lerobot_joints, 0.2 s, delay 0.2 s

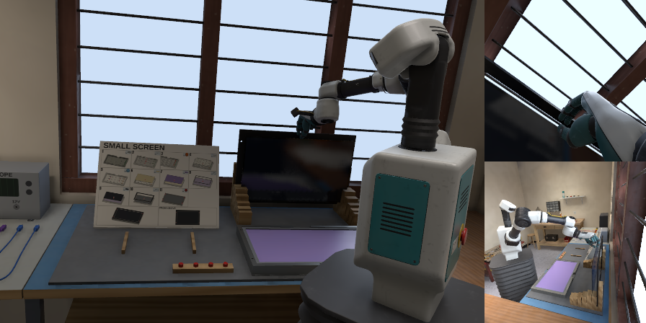R joints -18 131 84 -121 37 -92, 555 -581 1154, 36 -35 -87, 63 -60 50, 6, tips 16 39 123, 23 60 125, 6 59 125, -10 40 65, -21 39 58. Torso joints 317. Base. Camera -171 829 1433, 56 -79 -25, -80 -59 8
{"j1.pos": -17.6, "j2.pos": 131.2, "j3.pos": 84.2, "j4.pos": -121.5, "j5.pos": 37.3, "j6.pos": -92.2, "grip.pos": 6, "thumb_x.pos": 15.7, "thumb_y.pos": 38.5, "thumb_z.pos": 122.9, "index_x.pos": 23.0, "index_y.pos": 59.5, "index_z.pos": 124.9, "middle_x.pos": 6.1, "middle_y.pos": 59.0, "middle_z.pos": 124.6, "ring_x.pos": -9.6, "ring_y.pos": 39.9, "ring_z.pos": 64.7, "little_x.pos": -21.0, "little_y.pos": 39.1, "little_z.pos": 58.5, "t1.pos": 317.2, "forward.pos": 0.0, "left.pos": 0.0, "turn_left.pos": 0.0}

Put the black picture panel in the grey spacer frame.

{"j1.pos": -18.1, "j2.pos": 131.3, "j3.pos": 84.5, "j4.pos": -122.3, "j5.pos": 37.4, "j6.pos": -91.1, "grip.pos": 15, "thumb_x.pos": 15.4, "thumb_y.pos": 31.9, "thumb_z.pos": 124.6, "index_x.pos": 23.4, "index_y.pos": 61.2, "index_z.pos": 125.8, "middle_x.pos": 6.1, "middle_y.pos": 61.1, "middle_z.pos": 125.6, "ring_x.pos": -9.7, "ring_y.pos": 40.1, "ring_z.pos": 66.1, "little_x.pos": -20.9, "little_y.pos": 39.2, "little_z.pos": 59.8, "t1.pos": 317.2, "forward.pos": 0.0, "left.pos": 0.1, "turn_left.pos": 0.0}
